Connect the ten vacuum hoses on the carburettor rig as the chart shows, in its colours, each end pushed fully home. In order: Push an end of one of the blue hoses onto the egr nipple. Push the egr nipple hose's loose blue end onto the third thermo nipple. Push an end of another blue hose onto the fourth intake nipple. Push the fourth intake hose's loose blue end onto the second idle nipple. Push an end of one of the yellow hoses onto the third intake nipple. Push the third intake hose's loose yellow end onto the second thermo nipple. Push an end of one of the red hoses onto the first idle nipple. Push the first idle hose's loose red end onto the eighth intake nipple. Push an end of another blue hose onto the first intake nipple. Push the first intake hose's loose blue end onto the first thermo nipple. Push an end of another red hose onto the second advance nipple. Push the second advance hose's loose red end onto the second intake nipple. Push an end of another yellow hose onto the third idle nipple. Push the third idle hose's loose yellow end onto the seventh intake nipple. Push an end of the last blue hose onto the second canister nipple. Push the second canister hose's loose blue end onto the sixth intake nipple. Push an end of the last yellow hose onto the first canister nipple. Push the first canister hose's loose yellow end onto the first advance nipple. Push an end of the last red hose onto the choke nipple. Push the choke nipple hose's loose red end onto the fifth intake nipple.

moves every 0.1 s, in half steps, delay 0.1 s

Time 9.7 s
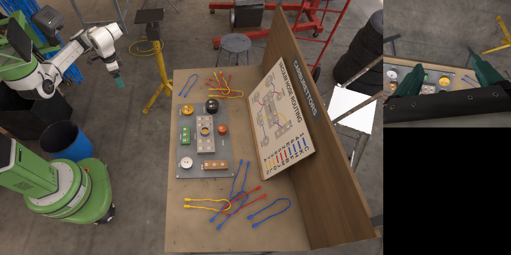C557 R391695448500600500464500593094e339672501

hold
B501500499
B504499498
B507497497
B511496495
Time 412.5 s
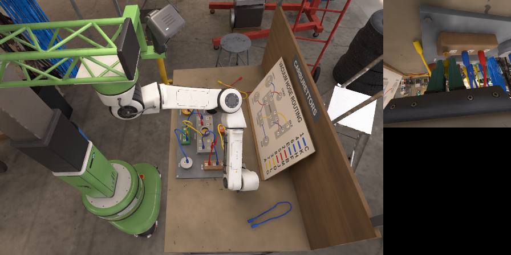C557 R522765362472568567408500462012e518667383

R500514500498500499500
R500516500
R500518500
R500522500
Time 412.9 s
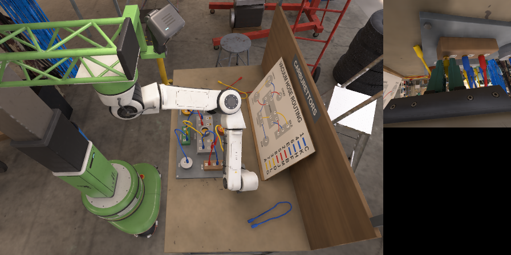C557 R522768362472568567408500462012e518669382

R500526500
R500530500
hold
hold
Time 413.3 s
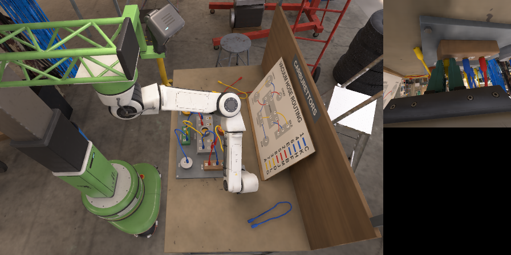C557 R522769362471567569408500462012e517670380

R500512500
R499502502
R499498502
hold
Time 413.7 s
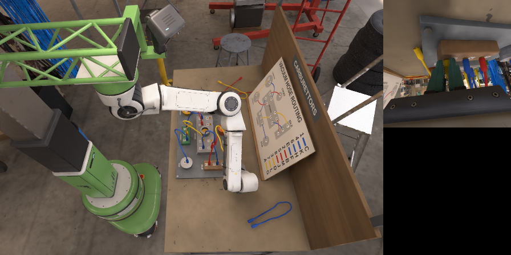C557 R522769362472568567408500462012e517670381

hold
hold
R500500500500500500514
hold
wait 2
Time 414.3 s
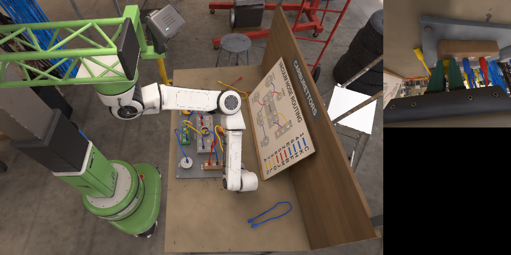C557 R522769362472569567408500462012e517669382

hold
hold
R501496498
R505478489
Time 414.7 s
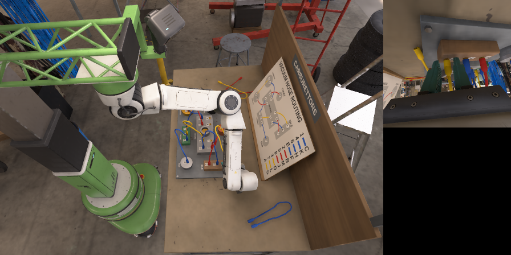C557 R522769362472569567408500462026e517669382

R507462481
R505472484e500500504
R503488492e490528515
R500498500502500501504e485534524
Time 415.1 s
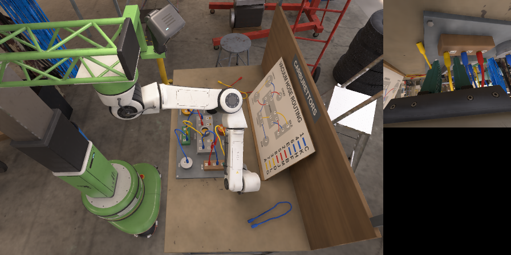C557 R523763359473569567408500462026e518667382

R504474498500500500500e493508522
R511438493497500498500e507464519
R515414495487494494500e514416535
R513412501476490492500e504408561
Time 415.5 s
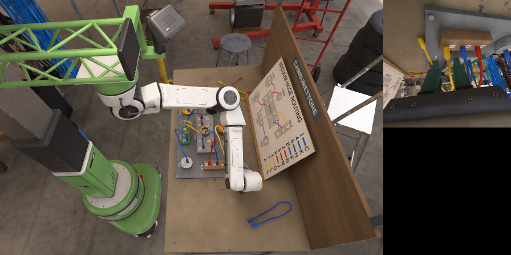C557 R524757359473570566408500462029e517668387

R513416510469486490500
R511420512466484490500
R512422515468484492500
R513424517466484493500
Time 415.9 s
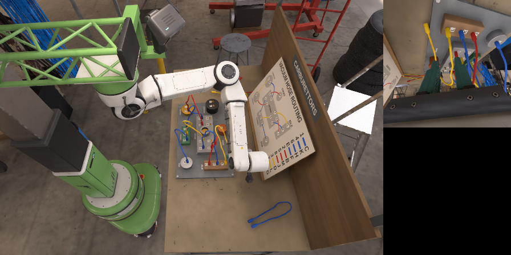C557 R527739360473584548411498454030e515651403

R518430528466482493500e448466595
R523438538465482495500e436498599
R527468547467482496500e428544592
R531506552467482496500e432560575
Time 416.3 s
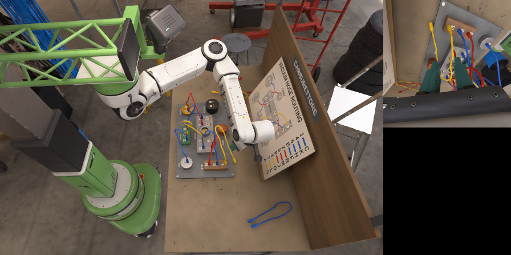C557 R531725365473594522417490445030e505644423

R530542547466482498500e435564559
R523566535466482498500
R517574525466482498500
R514580518468482499500
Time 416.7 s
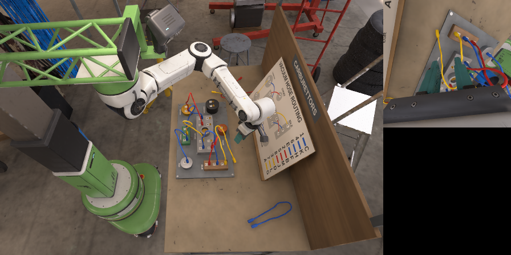C557 R537731375474596495425476439030e491657436

R513580513467484500500
R510580511467484500500
R507580507468484502500
R505582503475486503500
